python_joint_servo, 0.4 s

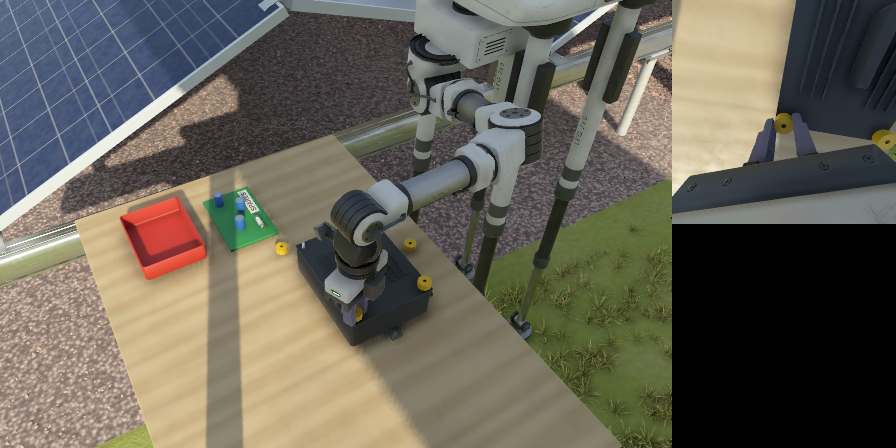R joints -80 108 92 77 72 92 -109, 692 384 89, 0 0 -100, -93 -38 0, 23. Torso joints 558. Base. Camera 1036 902 914, -36 -61 -70, -86 51 0
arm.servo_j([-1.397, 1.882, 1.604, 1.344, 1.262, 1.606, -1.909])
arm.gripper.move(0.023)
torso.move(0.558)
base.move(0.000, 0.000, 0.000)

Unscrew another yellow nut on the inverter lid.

arm.servo_j([-1.393, 1.925, 1.661, 1.347, 1.208, 1.563, -2.554])
arm.gripper.move(0.038)
